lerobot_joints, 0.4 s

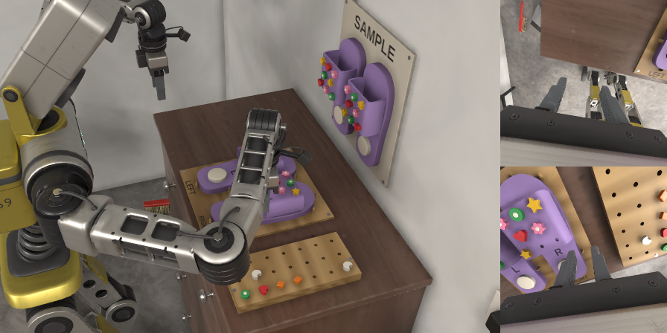R joints 91 44 -79 101 93 -101 72, 446 -187 81, 1 0 -100, -24 -97 0, 25. L joints 138 63 -117 124 -64 93 -127, 333 252 140, 0 0 -100, -6 -100 0, 56. Torso joints 440. Base. Camera 100 -985 920, 28 71 -65, 93 -37 0
{"right_j1.pos": 91.3, "right_j2.pos": 44.0, "right_j3.pos": -78.8, "right_j4.pos": 101.3, "right_j5.pos": 93.0, "right_j6.pos": -101.4, "right_j7.pos": 71.7, "right_grip.pos": 23, "left_j1.pos": 137.6, "left_j2.pos": 63.4, "left_j3.pos": -117.0, "left_j4.pos": 123.6, "left_j5.pos": -64.2, "left_j6.pos": 92.9, "left_j7.pos": -127.5, "left_grip.pos": 51, "t1.pos": 439.7, "forward.pos": 0.0, "left.pos": 0.0, "turn_left.pos": 0.0}

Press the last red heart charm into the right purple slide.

{"right_j1.pos": 88.1, "right_j2.pos": 61.9, "right_j3.pos": -78.8, "right_j4.pos": 110.1, "right_j5.pos": 92.6, "right_j6.pos": -99.2, "right_j7.pos": 56.2, "right_grip.pos": 23, "left_j1.pos": 137.4, "left_j2.pos": 63.4, "left_j3.pos": -117.1, "left_j4.pos": 123.8, "left_j5.pos": -64.4, "left_j6.pos": 92.7, "left_j7.pos": -127.3, "left_grip.pos": 51, "t1.pos": 441.3, "forward.pos": 0.0, "left.pos": 0.0, "turn_left.pos": 0.0}
